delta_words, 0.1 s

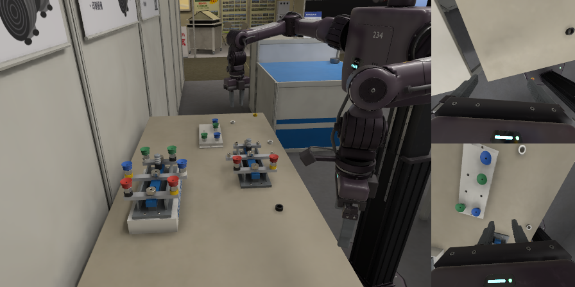R 89 427 1306, 1 100 0, 90 -1 43, 38. L 256 419 483, 0 100 0, 30 0 95, 110. Base. Camera 609, -1 44 90, 100 2 0

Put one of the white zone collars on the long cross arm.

R left 1 down 24 away 46 tipaway 0 close 2 L right 0 tipaway 0
